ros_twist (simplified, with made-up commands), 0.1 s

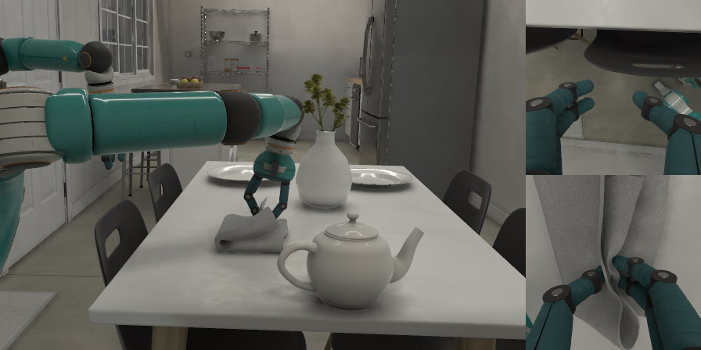R 644 -161 802, -14 14 -98, 67 -71 -20, 0, tips 0 -12 146, 12 7 148, -12 4 147. L 472 170 905, 14 0 -99, -73 -68 -11, 45, tips 0 31 146, 12 -31 147, -12 -31 147. Camera -246 -1051 1140, 69 70 -19, 71 -70 2

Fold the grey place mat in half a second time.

right_twist: {linear: {x: 0.024, y: -0.014, z: 0.066}, angular: {x: 0.00, y: 0.00, z: 0.00}}
right_gripper: {position: 0.000}
right_thumb: {thumb_x: 0.000, thumb_y: 0.000, thumb_z: 0.000}
right_index: {index_x: 0.000, index_y: 0.000, index_z: 0.000}
right_middle: {middle_x: 0.000, middle_y: 0.000, middle_z: 0.000}
left_twist: {linear: {x: 0.000, y: 0.000, z: 0.000}, angular: {x: 0.00, y: 0.00, z: 0.00}}
left_gripper: {position: 0.045}
left_thumb: {thumb_x: 0.000, thumb_y: 0.000, thumb_z: 0.000}
left_index: {index_x: 0.000, index_y: 0.000, index_z: 0.000}
left_middle: {middle_x: 0.000, middle_y: 0.000, middle_z: 0.000}
